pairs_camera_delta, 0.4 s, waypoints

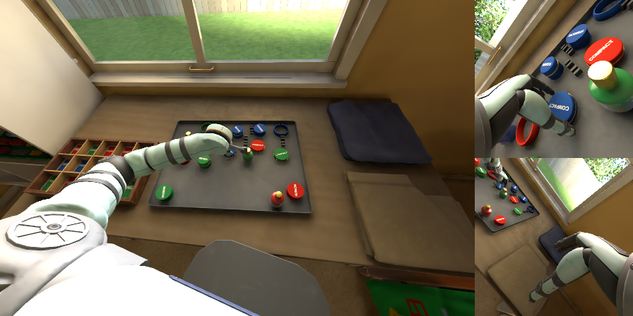R 425 93 158, 6 56 83, -7 -83 56, 81, tips 13 -10 103, 18 89 104, 3 90 105. L -34 -35 657, 6 55 83, -2 83 -55, 46, tips 13 1 105, 13 -79 106, 5 -36 62. Camera 549, -6 -55 -83

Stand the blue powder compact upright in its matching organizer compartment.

R: position x=+0 y=+0 z=+0 | L: position x=+0 y=+2 z=+4 rotation rx=+0.1 ry=+0.0 rz=+0.0 grip=-2 thumb thumb_x=+0 thumb_y=-2 thumb_z=+0 index index_x=+0 index_y=+3 index_z=+0 middle middle_x=+0 middle_y=+0 middle_z=+0
